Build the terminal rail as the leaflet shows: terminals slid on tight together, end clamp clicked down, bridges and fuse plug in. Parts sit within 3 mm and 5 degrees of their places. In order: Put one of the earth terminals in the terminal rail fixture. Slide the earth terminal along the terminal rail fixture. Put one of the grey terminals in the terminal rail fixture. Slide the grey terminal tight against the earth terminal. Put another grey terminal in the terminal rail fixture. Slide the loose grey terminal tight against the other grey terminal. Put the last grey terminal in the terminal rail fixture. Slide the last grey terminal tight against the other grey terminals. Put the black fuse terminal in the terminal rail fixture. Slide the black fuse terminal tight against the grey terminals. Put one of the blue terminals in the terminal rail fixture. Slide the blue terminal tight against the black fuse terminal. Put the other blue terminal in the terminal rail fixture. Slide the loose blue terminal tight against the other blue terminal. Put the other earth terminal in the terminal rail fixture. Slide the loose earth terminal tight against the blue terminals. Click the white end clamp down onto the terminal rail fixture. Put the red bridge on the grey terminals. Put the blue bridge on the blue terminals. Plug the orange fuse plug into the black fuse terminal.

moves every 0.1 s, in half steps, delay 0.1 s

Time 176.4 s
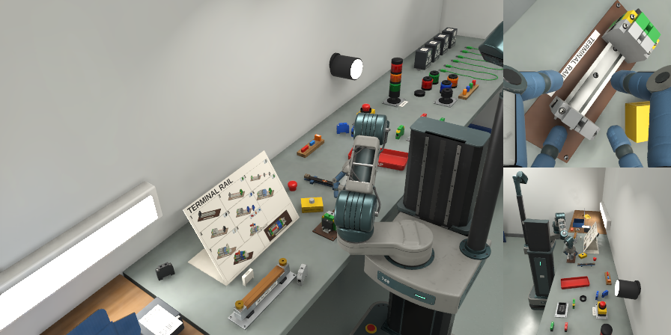C534 R562788608468587462423500564077t500452657i548500658m500547658r452500658e574693575

R466500457
R457500448
R453500446
R454500443
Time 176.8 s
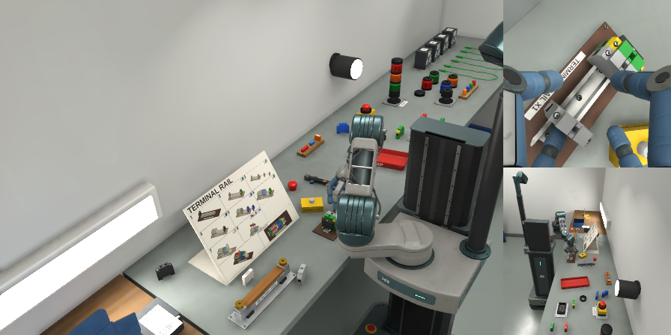C534 R554788598468587462423500564077t500452657i548500658m500547658r452500658e569689567

R456500447
R461500453
R470500464
R480500475
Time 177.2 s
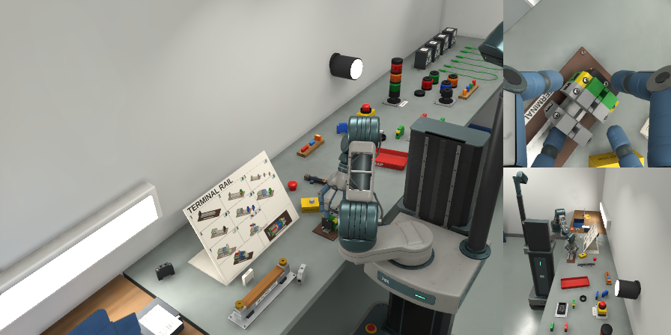C534 R546788588468587463423500564077t500452657i548500658m500547658r452500658e565686560

R490498485
R495500496
hold
Rr502500500
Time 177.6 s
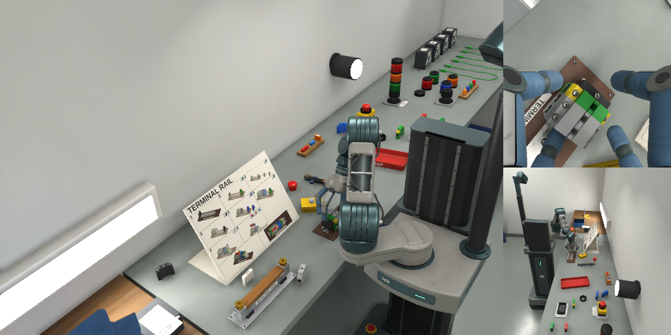C534 R545788587468587463423500564077t500452657i548500658m500547658r451500658e565685558

R501496502t500505500i495500500m500494500r501500500
R507476510
R512450518500498500500t500505500i495500500
R501426520502492499500t500505500i495500500m500496500
